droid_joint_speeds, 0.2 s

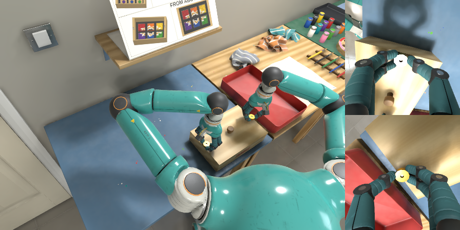R joints 110 55 -49 113 96 -109 -7, 458 -102 82, 2 0 -100, 0 100 0, 17, tips 0 -20 145, 12 14 147, -12 15 146. L joints 123 69 -62 138 -68 94 141, 333 124 85, -1 0 -100, 75 66 0, 17, tips 0 16 146, 12 -16 146, -12 -19 146. Torso joints 313. Base. Camera -139 320 862, 62 -8 -78, -8 -100 3

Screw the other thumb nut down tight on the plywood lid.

[0.01, 0.00, -0.02, 0.00, 0.00, 0.00, 0.43, 0.98, 0.000, 0.000, 0.000, 0.000, 0.000, 0.000, 0.000, 0.000, 0.000, 0.00, 0.00, 0.00, 0.00, 0.00, 0.00, 0.00, 0.98, 0.000, 0.000, 0.000, 0.000, 0.000, 0.000, 0.000, 0.000, 0.000, 0.000, 0.000, 0.000, 0.00]
